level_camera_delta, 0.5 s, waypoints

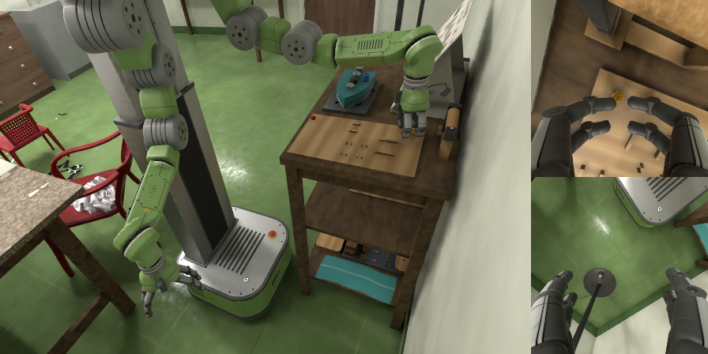R -360 793 432, 0 100 0, 90 0 44, 126, tips 18 -74 147, 18 74 147, -18 74 147, -18 -74 147. L 341 598 788, 4 100 -1, -10 0 -99, 13, tips 19 17 131, 18 -12 127, -18 -19 131, -18 19 131. Base. Camera 1483, -9 67 73, 99 14 0

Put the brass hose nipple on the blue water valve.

R501500500500500500500t500500500i500500500m500500500r500500500 L499504501500500501510t500500499i500492505m500500500r500500500 B500500500
